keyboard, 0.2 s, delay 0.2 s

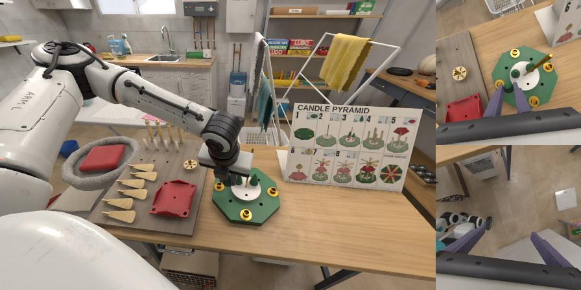R 470 378 -194, 0 100 0, 86 0 -51, 128. L 32 410 329, 10 94 32, 95 1 -31, 27. Base. Head 31 39. Camera 510, 0 63 78, 100 0 0

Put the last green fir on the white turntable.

L> d15 f4 s5 x27
